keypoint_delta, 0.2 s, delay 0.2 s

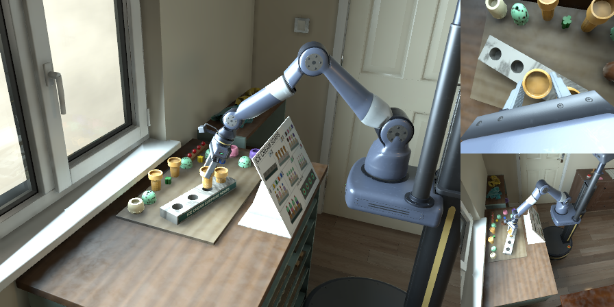R -69 776 1441, -42 91 -5, -12 0 99, 53. Base. Camera 900, 1 44 90, 100 -2 0

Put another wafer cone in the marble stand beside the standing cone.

R501510500500499504501499495 B500500500
